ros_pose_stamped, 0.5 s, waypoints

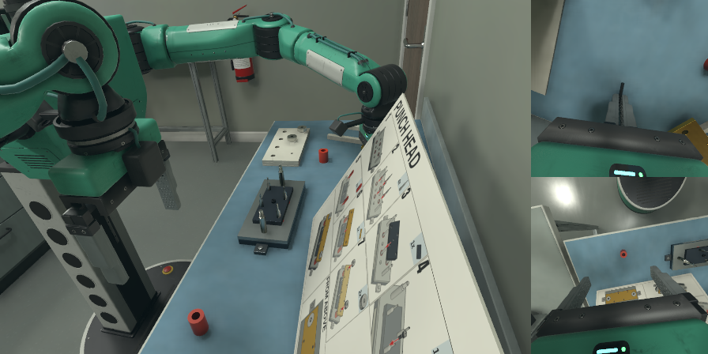R 468 -350 213, 0 0 -100, -1 100 0, 110. L 736 70 26, 0 0 -100, -33 94 0, 4. Base. Camera 708 -582 454, -29 79 -54, 96 26 -13
right_pose: {position: {x: 0.4677, y: -0.3500, z: 0.2127}, orientation: {x: 0.005, y: -1.000, z: -0.002, w: 0.002}}
right_gripper: {position: 0.1100}
left_pose: {position: {x: 0.7359, y: 0.0702, z: 0.0259}, orientation: {x: -0.166, y: 0.986, z: 0.001, w: 0.002}}
left_gripper: {position: 0.0044}
base: {forward: 0.0000, left: 0.0000, turn_left: 0.000}

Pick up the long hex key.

right_pose: {position: {x: 0.4782, y: -0.2927, z: 0.2116}, orientation: {x: 0.287, y: -0.957, z: 0.045, w: -0.011}}
right_gripper: {position: 0.0260}
left_pose: {position: {x: 0.7137, y: 0.0782, z: 0.0640}, orientation: {x: -0.532, y: 0.842, z: 0.049, w: 0.067}}
left_gripper: {position: 0.0000}
